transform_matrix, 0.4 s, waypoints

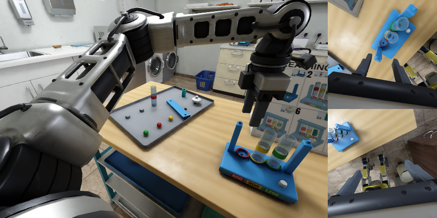R 360 -181 336, 0 0 -100, 1 -100 0, 110. L 479 121 174, 3 -4 -100, -82 -57 0, 52. Base. Head 46 32. Camera 103 64 380, 60 61 -53, 71 -70 0
right matrix: 1.000 0.007 -0.001 0.360 0.007 -1.000 -0.001 -0.181 -0.001 0.001 -1.000 0.336; gripper: 0.110
left matrix: 0.570 -0.821 0.032 0.479 -0.820 -0.571 -0.040 0.121 0.052 -0.004 -0.999 0.174; gripper: 0.052
base: 0.000 0.000 0.000
head: 0.795 0.553

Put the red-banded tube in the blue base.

right matrix: 1.000 0.006 -0.001 0.360 0.006 -1.000 -0.002 -0.181 -0.001 0.002 -1.000 0.336
left matrix: 0.708 -0.698 0.109 0.462 -0.690 -0.716 -0.104 0.267 0.151 -0.002 -0.989 0.181
